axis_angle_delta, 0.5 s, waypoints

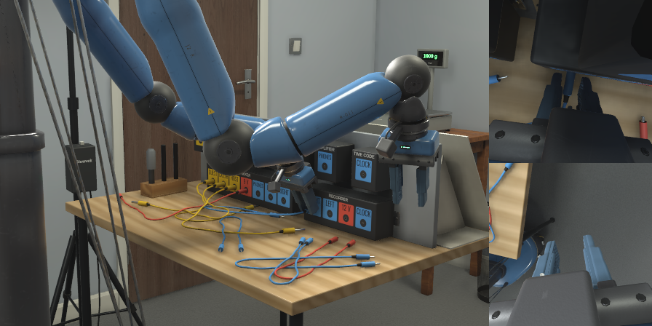R 464 -459 212, 23 12 -97, 48 -88 0, 34. L 666 58 53, 47 4 -88, 8 -100 0, 24. Base. Camera -462 -1266 500, 56 81 -19, 82 -57 0

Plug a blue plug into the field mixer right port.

right position: 0.0 0.0 0.0; rotation: -0.56 -0.56 -0.61 0.1
left position: -2.2 2.0 3.0; rotation: 0.03 -0.20 -0.98 6.6; gripper: 2.8
